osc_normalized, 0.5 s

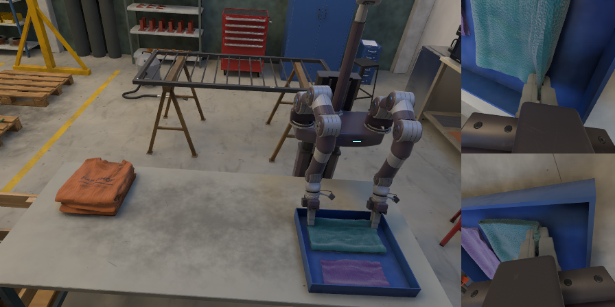R 420 -141 861, 41 6 -91, -91 1 -41, 8. L 416 158 861, 41 -4 -91, -91 0 -41, 8. Base. Camera 1428 -529 1952, -81 -1 -58, -4 100 5

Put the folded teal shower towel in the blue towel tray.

[-0.021, -0.002, -0.018, 0.000, 0.006, 0.000, 0.87, -0.018, 0.000, -0.021, -0.002, 0.008, 0.000, 0.91, 0.000, 0.000, 0.000]
